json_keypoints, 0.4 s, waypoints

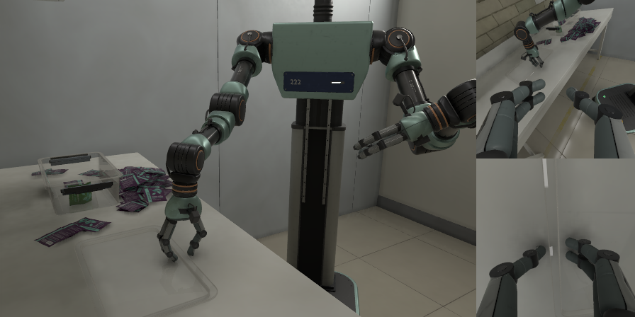R 660 -277 18, 6 -6 -100, 71 -70 8, 30, tips 0 -24 145, 12 23 147, -12 23 147. L 537 134 270, -2 -86 -51, -94 19 -28, 32, tips 0 25 145, 12 -24 146, -12 -24 147. Camera 1432 64 477, -94 -24 -26, -25 97 0
{"right": {"points": [652.5, -270.3, 138.0, 642.3, -259.7, 16.3, 677.7, -294.8, 20.5], "thumb": [0.0, -24.0, 145.1], "index": [11.5, 23.0, 146.7], "middle": [-11.5, 23.4, 146.6]}, "left": {"points": [538.9, 236.6, 331.0, 512.1, 138.5, 262.3, 561.4, 128.8, 276.8], "thumb": [0.0, 25.4, 145.3], "index": [11.5, -23.8, 146.4], "middle": [-11.5, -24.1, 146.7]}}

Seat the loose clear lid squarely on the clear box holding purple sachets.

{"right": {"points": [652.9, -269.3, 139.4, 647.0, -264.7, 18.2, 673.0, -290.3, 21.5], "thumb": [0.0, -17.3, 145.1], "index": [11.5, 14.8, 146.8], "middle": [-11.5, 15.3, 146.6]}, "left": {"points": [539.2, 236.6, 331.1, 512.1, 138.5, 262.2, 562.0, 128.7, 276.8], "thumb": [0.0, 25.4, 145.6], "index": [11.5, -24.4, 146.2], "middle": [-11.5, -24.3, 146.0]}}
